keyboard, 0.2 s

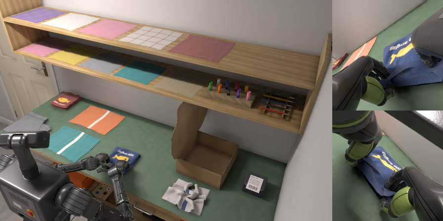R -283 1365 1248, 3 96 28, 10 -28 96, 28, tips 16 29 123, 21 71 125, 4 73 125, -13 72 122, -28 74 109. L -386 1363 1302, 8 96 26, -15 27 -95, 18, tips 16 -35 121, 21 -67 124, 4 -70 124, -13 -70 122, -28 -72 109. Base. Camera 1384, 0 58 82, 100 0 0

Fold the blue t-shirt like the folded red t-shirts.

R> w2 i1 x6 thumb 1 10 -2 index 0 -6 -1 middle 0 -2 0 ring 0 -3 0 little 0 -2 0 L> w1 i1 z10 thumb -1 10 2 index 0 -4 2 middle 0 -2 2 ring 0 -1 0 little 0 -3 0
